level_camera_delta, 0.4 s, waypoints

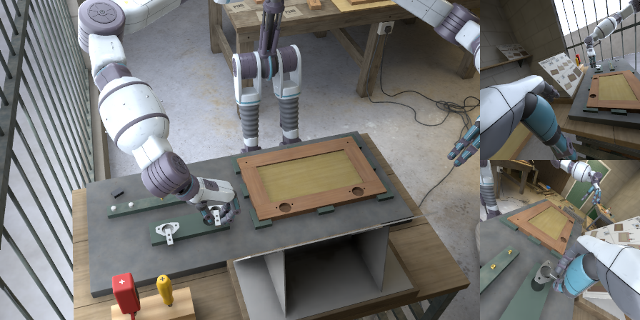R -63 973 722, 0 100 -1, 96 0 26, 11, tips 21 41 153, 30 74 155, 5 72 154. L 626 888 892, -42 91 -7, 59 33 74, 119, tips 21 14 152, 30 -130 154, 6 -130 154. Base. Camera 1078, 0 72 69, 100 0 0

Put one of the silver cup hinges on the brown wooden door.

R657497539490500497489t501511497i500493498m500497499 L501499500500500500500t500500500i500500500 B500500500
